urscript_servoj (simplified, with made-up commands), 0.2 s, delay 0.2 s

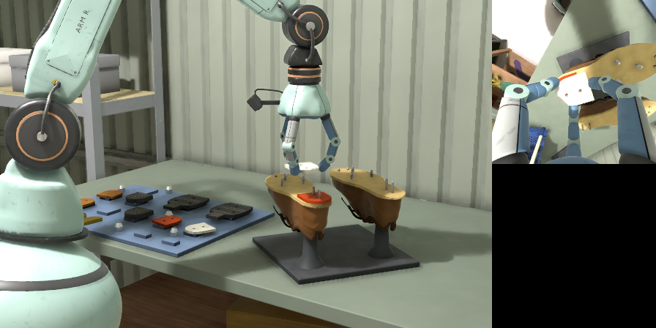R joints 42 11 108 8 54 -52, 320 -285 991, 0 0 -100, 99 12 0, 51, tips 0 -34 146, 29 16 146, -29 16 146. Torso joints 232. Base. Camera -780 -982 1295, 78 59 -23, 60 -80 -1
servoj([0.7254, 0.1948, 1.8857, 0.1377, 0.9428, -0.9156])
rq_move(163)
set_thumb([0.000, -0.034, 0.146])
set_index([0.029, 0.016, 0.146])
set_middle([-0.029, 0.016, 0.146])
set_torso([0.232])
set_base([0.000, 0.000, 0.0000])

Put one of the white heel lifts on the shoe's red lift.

servoj([0.7555, 0.2625, 1.8487, 0.1389, 0.9090, -0.9232])
rq_move(189)
set_thumb([0.000, -0.025, 0.144])
set_index([0.017, 0.010, 0.143])
set_middle([-0.018, 0.008, 0.142])
